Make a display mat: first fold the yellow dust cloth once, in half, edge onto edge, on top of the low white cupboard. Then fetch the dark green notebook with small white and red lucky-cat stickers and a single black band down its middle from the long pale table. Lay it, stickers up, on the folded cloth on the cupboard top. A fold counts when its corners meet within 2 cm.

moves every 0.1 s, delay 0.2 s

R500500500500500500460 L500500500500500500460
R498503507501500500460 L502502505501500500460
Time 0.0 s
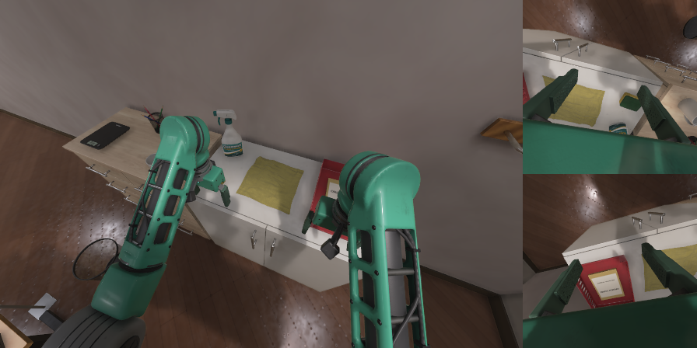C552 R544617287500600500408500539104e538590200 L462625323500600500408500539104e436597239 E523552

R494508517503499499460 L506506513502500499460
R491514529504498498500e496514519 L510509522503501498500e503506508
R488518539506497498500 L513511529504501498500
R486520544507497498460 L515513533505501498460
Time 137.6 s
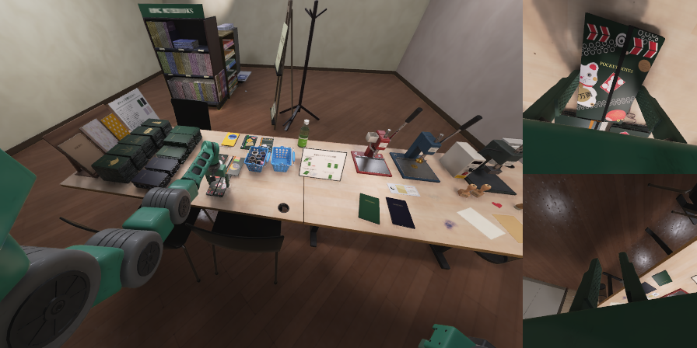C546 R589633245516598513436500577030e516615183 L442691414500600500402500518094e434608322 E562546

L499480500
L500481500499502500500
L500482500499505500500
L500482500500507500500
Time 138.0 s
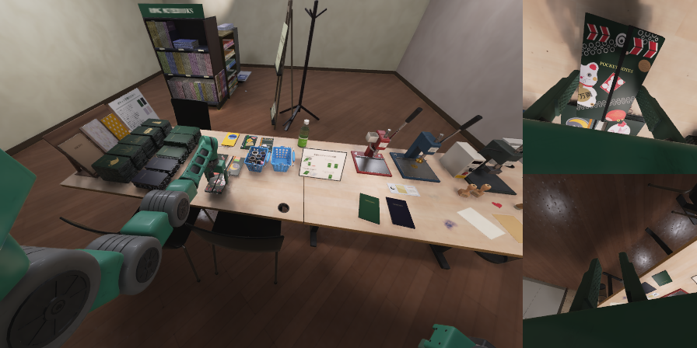C546 R589633245516598513436500577030e516615183 L442683414500600500402500520094e434607321 E562546

L500483499500510500500
L500484499500513500500
L500484500500515500500
L500483500500517500500
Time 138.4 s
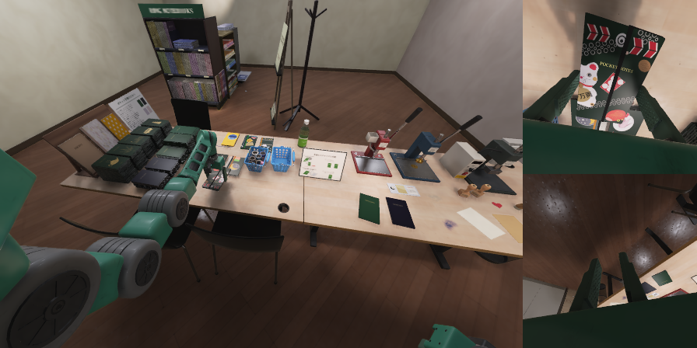C546 R589633245516598513436500577030e516615183 L442676414500600500406500533094e434606320 E562546

L500484500500519501500
L500485500500519500500
L501485500500519500500
L500484500500520500500
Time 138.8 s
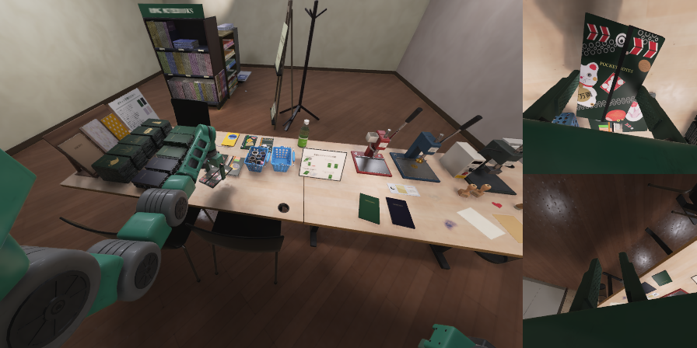C546 R589633245516598513436500577030e516615183 L442670414500600500416500554094e434604319 E562546

L500485500500520500500
Re500501500 L500486500499519500500e500489501
L500487500499517500500e500489501
L500485501500516500500
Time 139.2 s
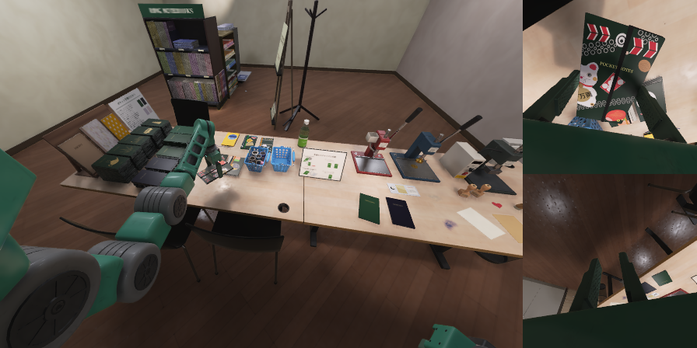C546 R589633245516598513436500577030e516615183 L442664414500600500435500576094e434602319 E562546

L500486500500515500500
L500487500500515500500
L500487500500515500500
L500487501500515500500
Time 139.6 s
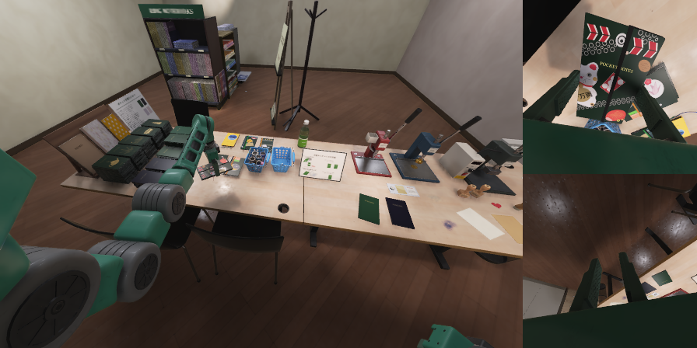C546 R589634245516598513436500577030e516616183 L442659414500600500454500589094e434599320 E562546

L500487501500515500500
L500487500500515500500
L500487500500515500500
L500488501500515500500
